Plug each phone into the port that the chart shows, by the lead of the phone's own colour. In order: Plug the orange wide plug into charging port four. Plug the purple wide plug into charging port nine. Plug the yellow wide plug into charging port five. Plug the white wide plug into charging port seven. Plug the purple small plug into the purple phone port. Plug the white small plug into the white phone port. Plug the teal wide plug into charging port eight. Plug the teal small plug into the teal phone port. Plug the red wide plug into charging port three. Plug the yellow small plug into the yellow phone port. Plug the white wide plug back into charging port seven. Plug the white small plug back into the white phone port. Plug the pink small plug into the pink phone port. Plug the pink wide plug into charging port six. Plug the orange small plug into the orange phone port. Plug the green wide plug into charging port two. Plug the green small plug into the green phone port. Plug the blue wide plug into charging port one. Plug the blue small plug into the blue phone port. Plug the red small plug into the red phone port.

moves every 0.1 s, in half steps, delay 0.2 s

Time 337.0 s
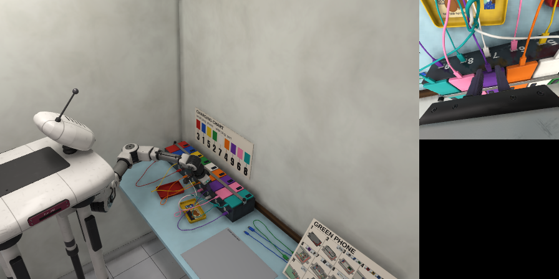C532 R501798601531591526439498580027e396751613

hold
R500500502500500500473
hold
hold
hold
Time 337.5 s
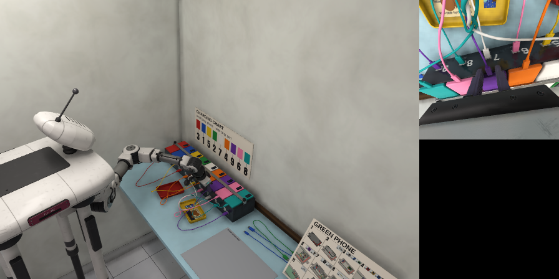C532 R501800602531591526440498580026e397751613

hold
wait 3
R501498502497500503500
R503498503494500509500
R505498505493500513500e520486495
R507498506493500511500
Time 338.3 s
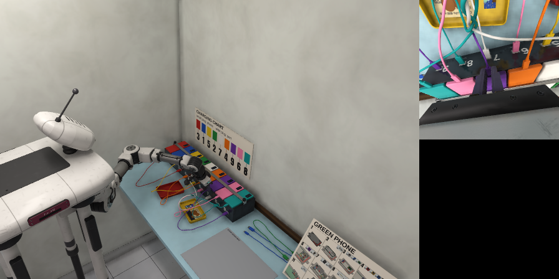C532 R501799602528593523440498580011e398751613

R510498509
R510500509
R510500509
hold
R507500506
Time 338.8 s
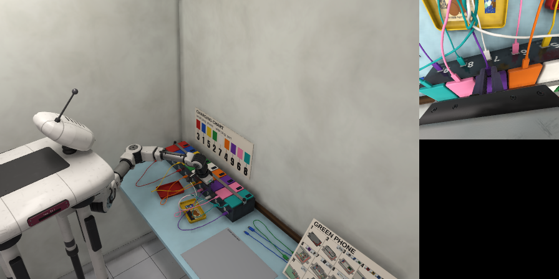C532 R501799602522596519440498580011e401750612

R503500503
R501500502
R503500503500500498500
hold
hold
R500500500500500500500
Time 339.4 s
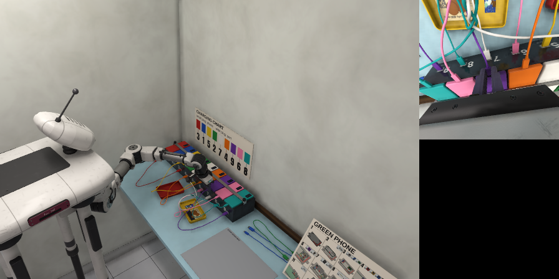C532 R501799602523595520440498580011e400750612

hold
hold
hold
R500500500500500500514
R500500500500500500512
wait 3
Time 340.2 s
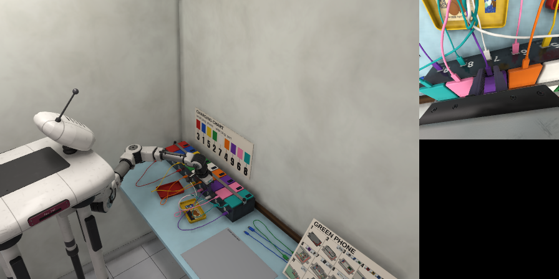C532 R501799602523595520440498580025e400750612

R496488499
R493474496502500499506
R477460484
R460452472
R442448461e459468507
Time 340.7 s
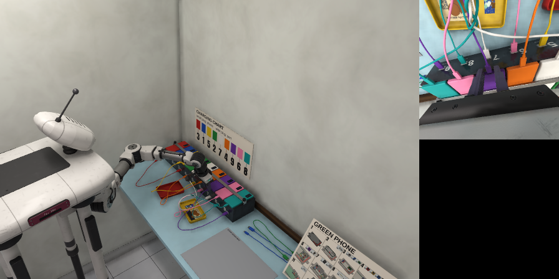C532 R500796601524595521440498580023e400749613

R430452456e451468507
R429456454e453474505
R434460457e458480504
R448468467
R464478477
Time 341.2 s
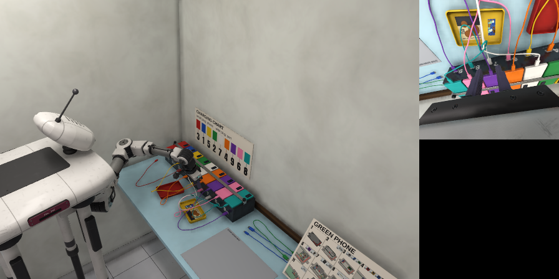C532 R483782589524595521440498580029e387741614

R481488487498500501500
hold
hold
hold
B500499500
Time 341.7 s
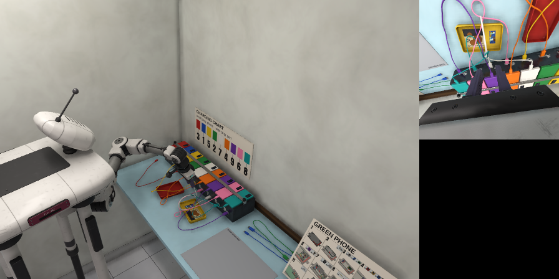C532 R478779586524595520440498580029e384740614

B501493500
B503484500
B504475500
B505468500
B505464500
B505462500
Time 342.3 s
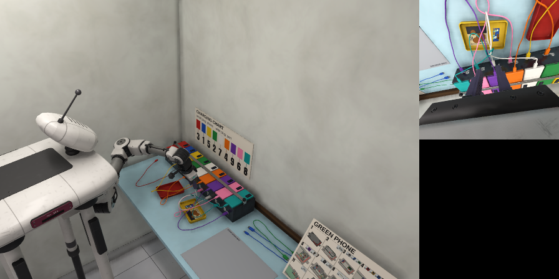C532 R483779583524595520440498580029e389740611

B505463500
B505468500
B504475500
B502483500
hold
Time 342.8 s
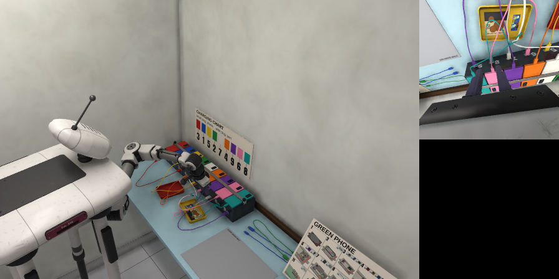C532 R498779572524595520440498580029e404740600

hold
hold
hold
hold
hold
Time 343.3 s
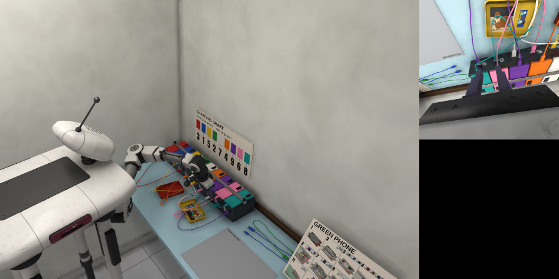C532 R501779570524595520440498580029e408740598

hold
R515502487500510498500
R531506473503520497500
R554510454503534495500
R572514439504544493500e560512492
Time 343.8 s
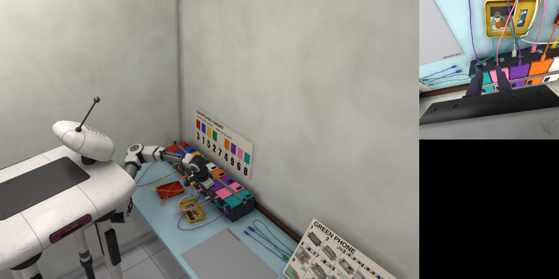C532 R502779569525595520442498581029e409740598

R586516426504554491500e569514488
R591516421503558488500e572520484
R594516418501560488500e575530481
R596518418501560488500e576534477
R595522422501556488500e575536473
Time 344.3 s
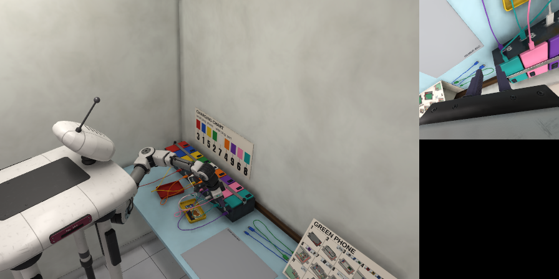C532 R521783553536593510478498598029e424744595

R591524430498550489500e571534470
R587526439498544491500e568534467
R585528448498538491500e562526466
R583534454498534493500
R583532456498530493500
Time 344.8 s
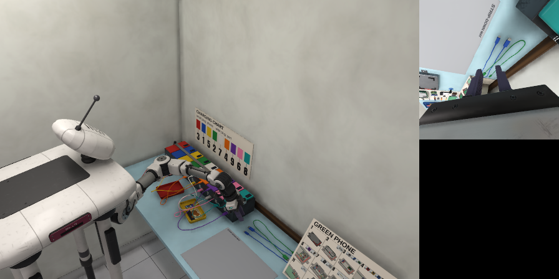C532 R545788535544589490525499597029e444752588

R581534456498528493500
R583536456498528493500e560526447
R582536458497530495500e564518439
R582536458497530495500
R580538458497528495500
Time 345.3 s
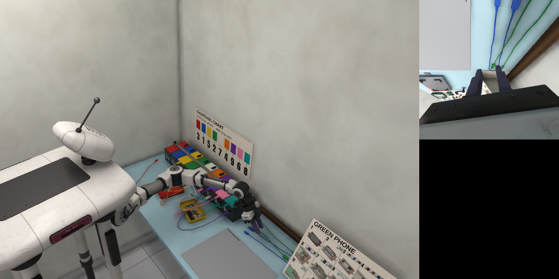C532 R566797523543587476551499586029e460760576

R580538460497526495500
R573546462499522496500
R566552467499516496500
R550546473499510496500
R535534484499506498500
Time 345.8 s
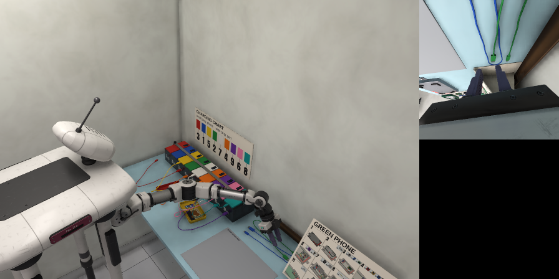C532 R586807512538585463571499570029e477765555

R518518492
hold
R502500500
hold
hold
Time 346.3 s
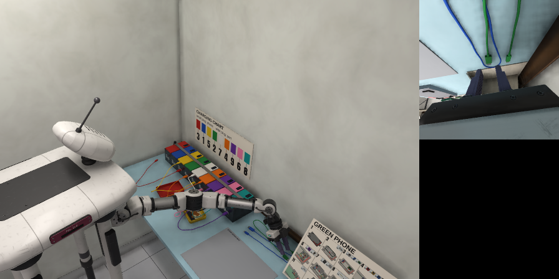C532 R594814508537584460575499566029e483767542

hold
R504510499500504500497
R509522498500506500507
R512532495501506502500
R509532496501506502500
R505528497
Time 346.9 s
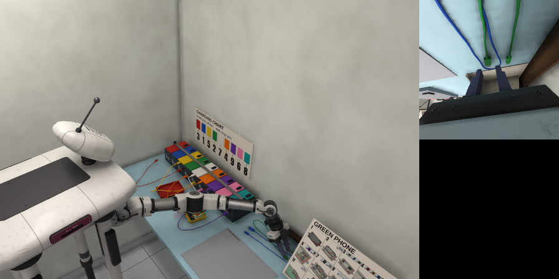C532 R595817508536584459577499564026e484767539

R502522500
R501514502
R500506500
hold
R500506500502500500490
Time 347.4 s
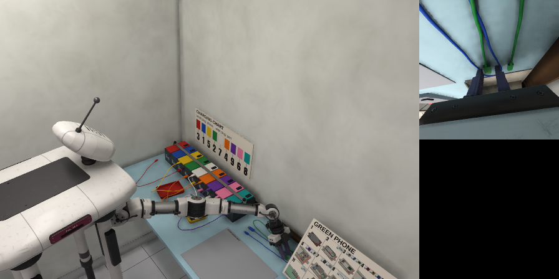C532 R596822507534584458578499562026e486768531

R500506500502500500490
R500506500500500500490
hold
R500504500500500500490
R500504500502500500492
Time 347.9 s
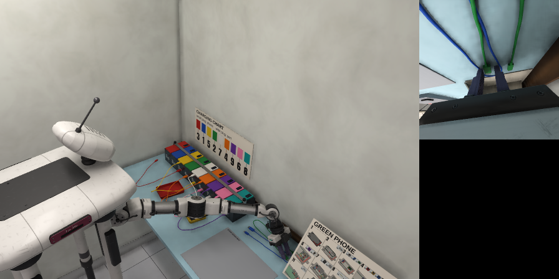C532 R596822507534584458578499562017e486768532

R502504500502500500484
hold
hold
hold
R500504502
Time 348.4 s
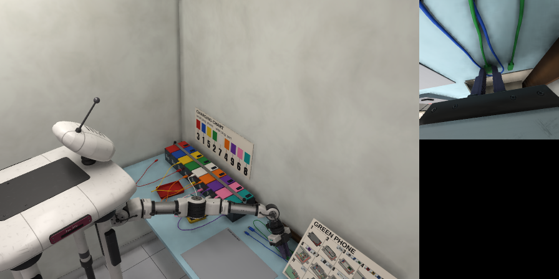C532 R597822507534584458578499562015e486768531

hold
hold
R497486505
R493466513500498500500e491486539
R484442523498494500500
R476426531497488497500
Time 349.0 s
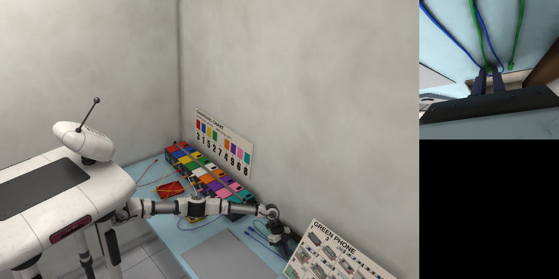C532 R596820507534585459578499562015e485767535

R467412543495482497500
R461404552493478494500e445476608
R457398558491474494500e443466601
R457394558491474494500e442464587
R460388554492472492500
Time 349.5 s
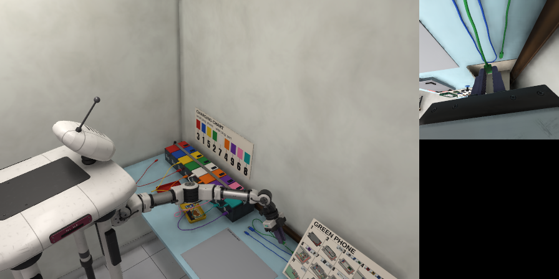C532 R590802516542582462569498572015e477763555

R465384551492470490500
R468378548491470487500e452456552
R473376545489470485500e454452544
R476372541490470483500e454448538
R477372536492470484500e458446529
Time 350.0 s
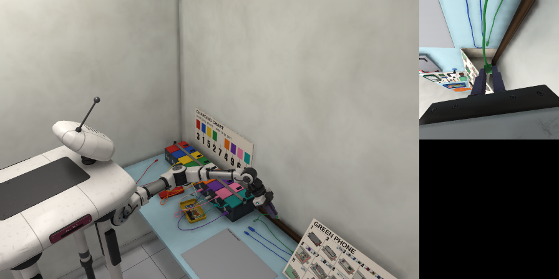C532 R580774530558576469548499588015e462753574

R484366525494472482500e471440516
R492364515494472482500e481436504
R501364502495474480500e494432490
R508366494496476481500e503434480
R510366486498478481500e507428471
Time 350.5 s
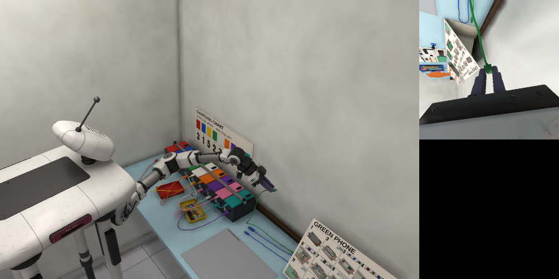C532 R575740538575563482524500597015e453738580

R510364486498480481500e508428465
R505366487498482483500
R501370488500484484500e520454460
R498372491499486485500e527466457
R496374493499486485500e530472452
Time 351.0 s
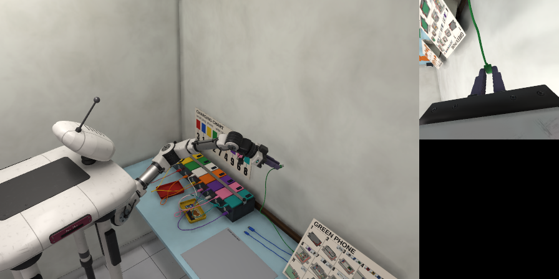C532 R576705535587549496505500600015e455721573

R492374492501488486500e538478443
R492376492501488486500e538478437
R493384494501490488500e535472432
R493394496501490488500e529470433
R495418497502492490500e517472447
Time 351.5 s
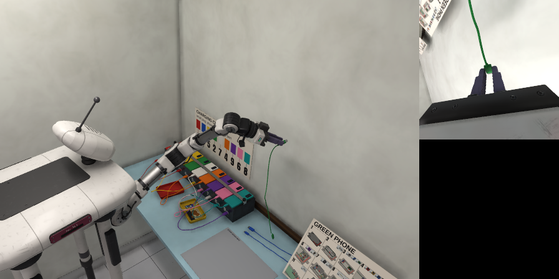C532 R575672533592538506494500600015e463713559

R497444497502494492500e509478461
R498472500
hold
hold
hold
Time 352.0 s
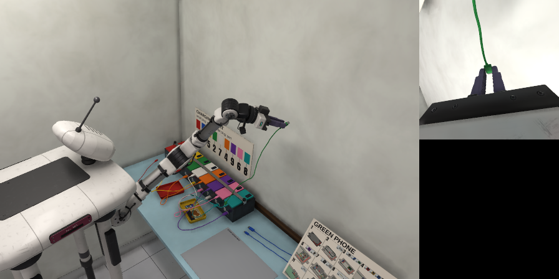C532 R573653532594532511488500599015e468707547

hold
hold
hold
hold
hold
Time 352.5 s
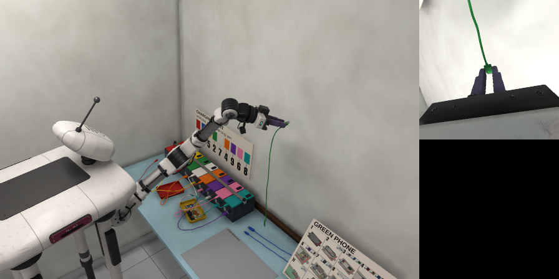C532 R573653532594532512488500599015e468707547

hold
hold
hold
hold
hold
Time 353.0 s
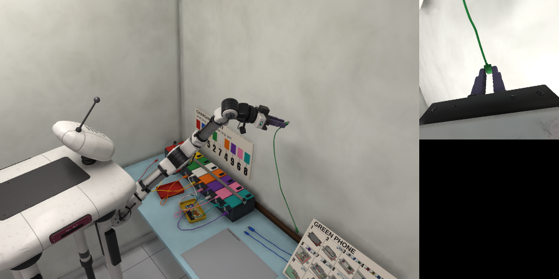C532 R573653532594532511488500599015e468707547

hold
hold
hold
hold
hold
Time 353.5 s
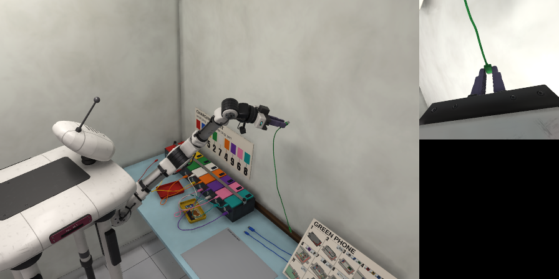C532 R573653532594532511488500599015e468707547

hold
hold
hold
hold
hold
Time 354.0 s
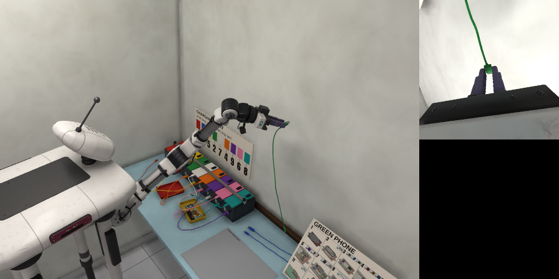C532 R573653532594532511488500599015e468707547

hold
hold
hold
hold
hold
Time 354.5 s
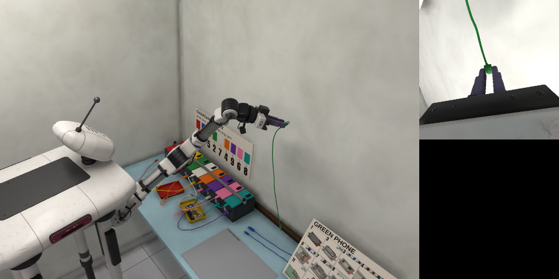C532 R573653532594532511488500599015e468707547

hold
hold
hold
hold
hold
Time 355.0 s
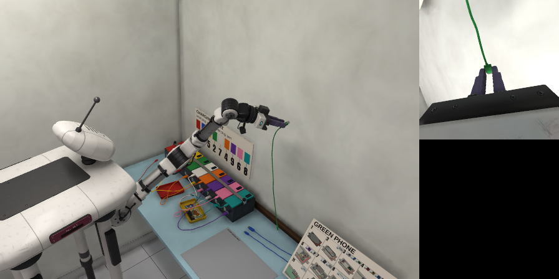C532 R573653532594532511488500599015e468707547

hold
hold
hold
hold
hold
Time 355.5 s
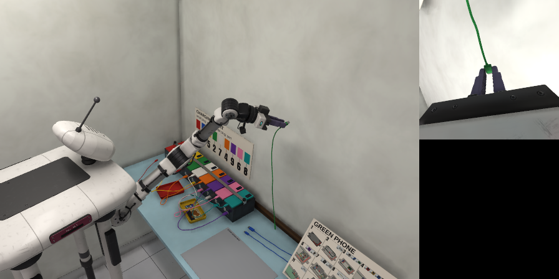C532 R573653532594532511488500599015e468707547

hold
hold
hold
hold
hold
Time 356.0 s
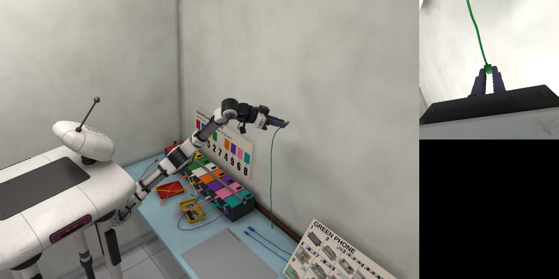C532 R573653532594532511488500599015e468707547

hold
hold
hold
hold
hold
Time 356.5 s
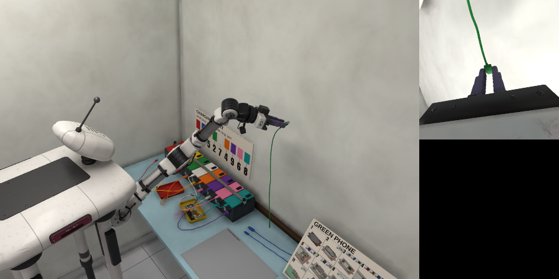C532 R573653532594532511488500599015e468707547

hold
hold
hold
hold
hold
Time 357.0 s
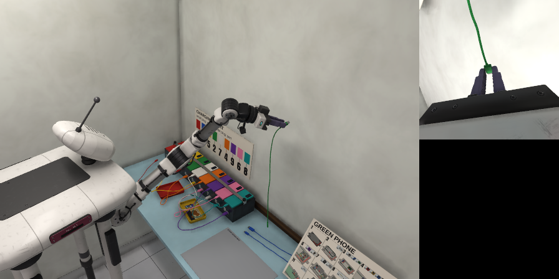C532 R573653532594532511488500599015e468707547

hold
hold
hold
hold
hold
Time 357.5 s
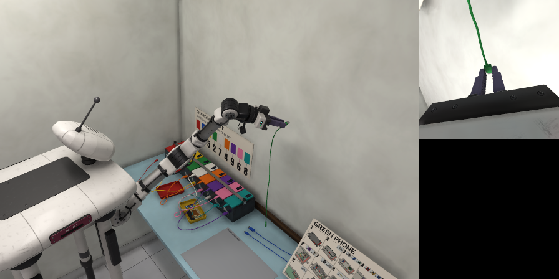C532 R573653532594532511488500599015e468707547

hold
hold
hold
hold
hold
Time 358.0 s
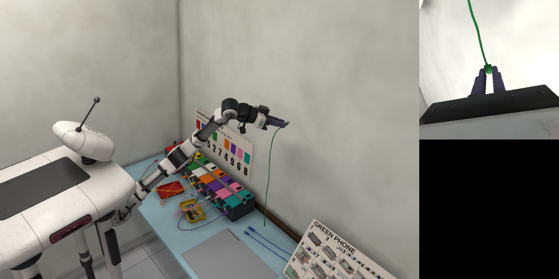C532 R573653532594532511488500599015e468707547

hold
hold
hold
hold
hold
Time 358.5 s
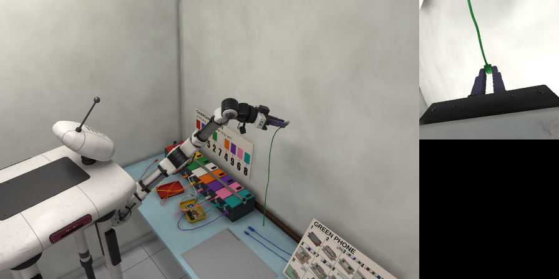C532 R573653532594532511488500599015e468707547

hold
hold
hold
hold
hold
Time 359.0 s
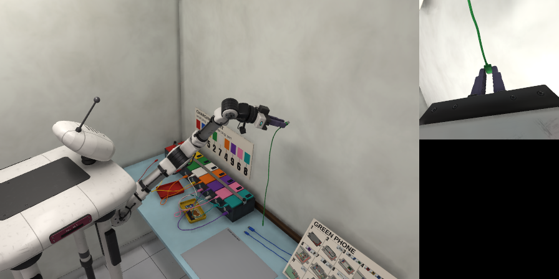C532 R573653532594532511488500599015e468707547

hold
hold
hold
hold
hold
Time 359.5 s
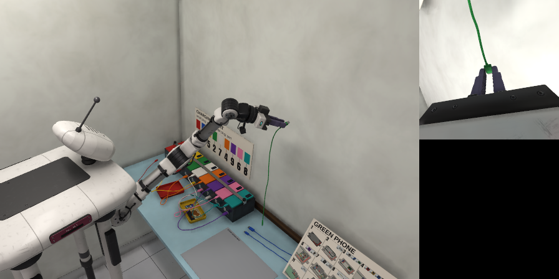C532 R573653532594532511488500599015e468707547

hold
hold
hold
hold
hold
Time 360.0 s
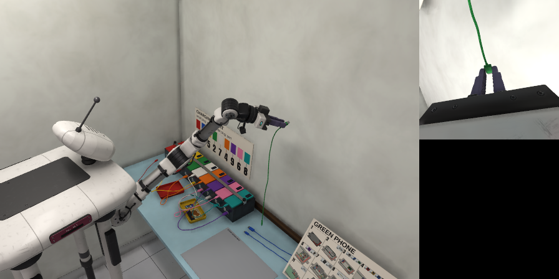C532 R573653532594532511488500599015e468707547

hold
hold
hold
hold
hold
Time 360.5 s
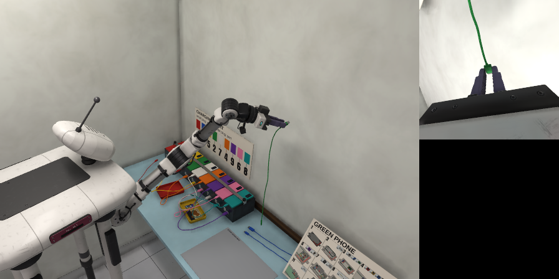C532 R573653532594532511488500599015e468707547

hold
hold
hold
hold
R491498504500498500500
R479494509
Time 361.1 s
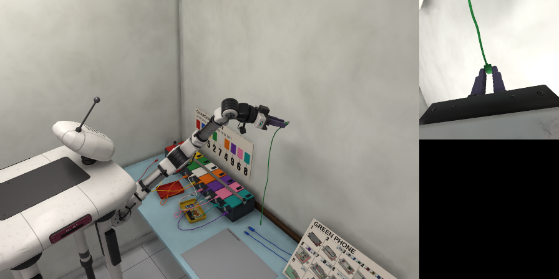C532 R573653532594532511488500599015e468707547

R465490518500496500500e494504517
R455486524500494500500e496508517
R445484530500492500500e490506522
R441482533500490500500e481498528
R435482538502488500500
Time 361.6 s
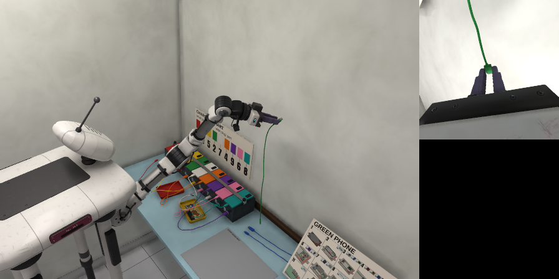C532 R565651535594531515484500599015e466708550

R430482541502488500500
R420484551500486500500
R411484561500482500500
R403482571500480502500
R395482577500480502500e443490548
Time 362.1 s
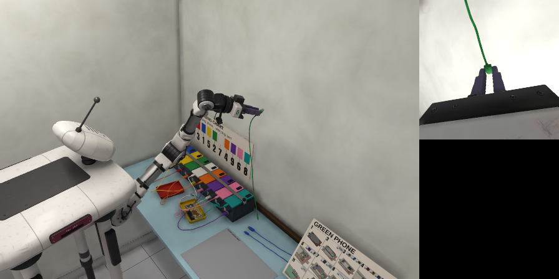C532 R547647546592531525474500596015e460708559

R389484582500478500500e436490550
R389484586500476500500e426488550
R390486589500474500500e426490544
R390488591500474502500e428494540
R392494595500474502500e433502537
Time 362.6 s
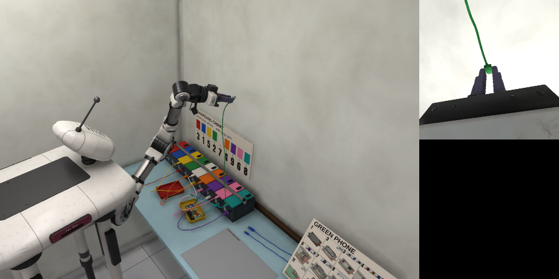C532 R516642569584531545453499588015e441706574

R394496600500474500500e433506537
R397500603502472500500e432510535
R398500605500472502500
R400502605500474502500
R402506608500474500500
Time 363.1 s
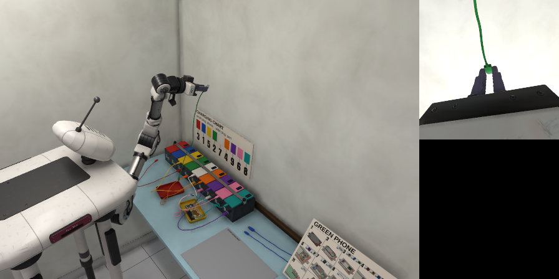C532 R492641591573531561436499577015e427707582

R408508609500474500500
R410508610500474500500e436516519
R411510612500476502500e436516517
R411510614500478500500e443516515
R414512615500478500500e452514511
